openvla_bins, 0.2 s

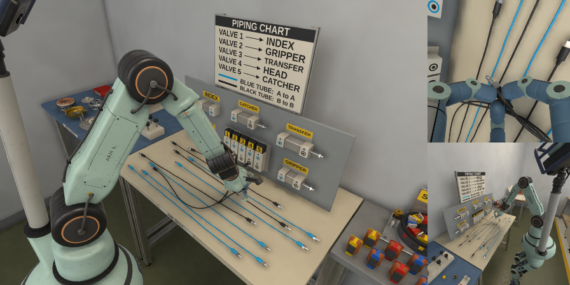R 114 178 1021, 37 50 78, -70 70 -11, 10, tips 0 -11 130, 12 6 132, -13 6 131. Base. Camera 799, 0 -84 -55

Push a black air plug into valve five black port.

126 114 152 138 108 110 0 128 129 128 128 128 128 128 128 128 128 128 128
